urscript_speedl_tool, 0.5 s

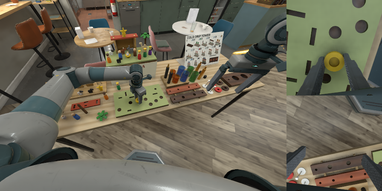R 395 358 309, 0 100 0, -99 0 11, 128. L -37 590 403, 0 100 1, 58 0 -82, 42. Base. Camera 638, 0 80 60, 100 0 0

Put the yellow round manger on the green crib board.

speedl(in_tool([0.000, 0.000, 0.000, 0.00, 0.00, 0.00]), a=5) # right
rq_move(0) # right
speedl(in_tool([0.000, -0.001, 0.012, 0.00, -0.01, 0.00]), a=5) # left
rq_move(190) # left
set_base([0.000, 0.000, 0.000])
